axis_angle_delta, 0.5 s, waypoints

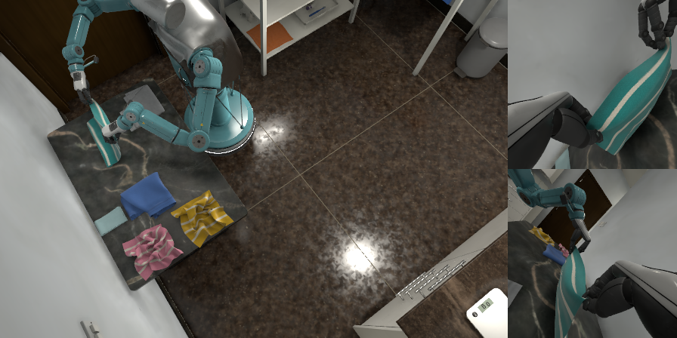R 580 -70 919, 19 41 -89, 40 80 45, 0, tips 13 41 124, 22 49 125, 4 48 126. L 581 171 915, 20 -5 -98, -94 26 -21, 0, tips 14 -39 125, 20 -50 125, 4 -49 126. Base. Camera 483 1157 2409, -20 -31 -93, -81 59 -3

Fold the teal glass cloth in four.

right position: -1.9 0.0 -1.6; rotation: -0.54 -0.04 0.84 0.1; gripper: 0.0; thumb: 0.2 1.3 -0.4; index: -0.2 -1.0 -0.4; middle: 0.1 -0.5 -0.3
left position: -1.9 0.0 -1.6; rotation: 0.32 0.67 -0.68 0.1; thumb: 0.2 -1.5 -0.4; index: -0.1 0.9 -0.4; middle: 0.0 0.5 -0.3
